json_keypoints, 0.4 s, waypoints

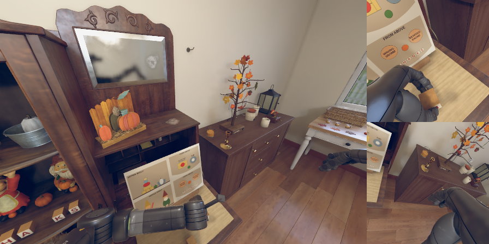R 313 -397 465, 0 0 -100, 99 14 0, 96, tips 15 -12 123, 21 106 124, 4 106 125, -13 107 122, -28 104 102. L 406 -70 108, -1 -37 -93, -94 -32 14, 30, tips 15 -25 124, 23 -70 125, 6 -70 125, -10 -42 56, -22 -42 51. Base. Camera 85 4 745, 89 6 -45, 7 -100 0
{"right": {"points": [313.3, -397.9, 585.2, 255.7, -405.3, 465.2, 370.6, -389.5, 465.2], "thumb": [15.0, -12.1, 123.1], "index": [21.1, 105.7, 124.2], "middle": [4.0, 106.3, 125.3], "ring": [-12.5, 106.7, 121.6], "little": [-28.1, 104.4, 102.2]}, "left": {"points": [408.1, -25.1, 219.8, 383.1, -77.9, 112.0, 429.7, -61.8, 104.9], "thumb": [15.1, -25.1, 123.8], "index": [23.1, -70.2, 125.2], "middle": [6.2, -69.7, 124.9], "ring": [-10.0, -41.9, 56.0], "little": [-21.9, -41.7, 50.7]}, "base": [0.0, 0.0, 0.000]}

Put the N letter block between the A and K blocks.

{"right": {"points": [313.0, -397.9, 585.2, 255.5, -405.5, 465.2, 370.5, -389.7, 465.3], "thumb": [14.9, -12.0, 123.1]}, "left": {"points": [370.4, 118.5, 245.6, 339.5, 70.1, 138.7, 372.4, 79.8, 130.6], "thumb": [16.2, -36.8, 121.3], "index": [22.6, -63.8, 124.0], "middle": [5.7, -63.1, 122.8], "ring": [-10.5, -41.4, 56.7], "little": [-21.4, -41.3, 50.9]}, "base": [0.0, -0.1, 0.000]}
